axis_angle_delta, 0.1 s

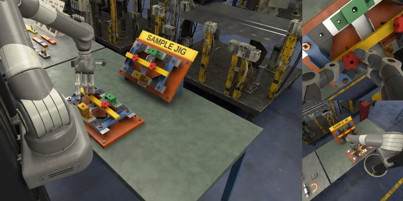R 249 431 122, -12 -17 -98, -30 -93 20, 24, tips 0 -28 175, 30 11 177, 0 20 177, -30 94 177. Base. Camera 105 -615 812, 35 72 -60, 90 -43 1

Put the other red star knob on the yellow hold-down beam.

position: 0.2 0.3 0.0; rotation: 0.02 0.01 -1.00 27.5; gripper: 0.9; thumb: 0.0 2.2 -0.8; index: 0.0 -1.7 -0.8; middle: 0.0 -1.7 -0.7; ring: 0.0 0.0 -0.1
base: 0.0 0.0 0.0
